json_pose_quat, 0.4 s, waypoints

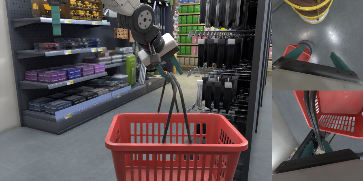R 882 -14 814, 61 43 -66, -79 26 -56, 37. L 521 211 956, 0 0 -100, 0 100 0, 110. Camera 544 -754 943, 27 94 -22, 96 -28 -1
{"right": {"position": [0.882, -0.014, 0.814], "rotation": [0.407, -0.607, 0.681, -0.045], "gripper": 0.037}, "left": {"position": [0.521, 0.211, 0.956], "rotation": [0.001, 0.000, -1.000, 0.000], "gripper": 0.110}}

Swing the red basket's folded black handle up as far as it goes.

{"right": {"position": [0.881, -0.014, 0.816], "rotation": [0.407, -0.607, 0.681, -0.046], "gripper": 0.036}, "left": {"position": [0.521, 0.212, 0.956], "rotation": [0.000, 0.000, -1.000, 0.000]}}
